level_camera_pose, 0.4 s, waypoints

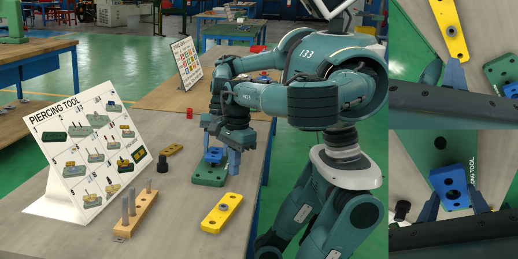R 81 514 1219, -7 94 -34, 97 -1 -23, 52. L 115 460 970, 1 100 -1, -52 1 85, 0. Base. Camera 574, 1 34 94, 100 -3 0
R520628555493594466597499477052 L529615493501600499448501585000 B500500500

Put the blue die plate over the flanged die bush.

R520631555493594466597499477042
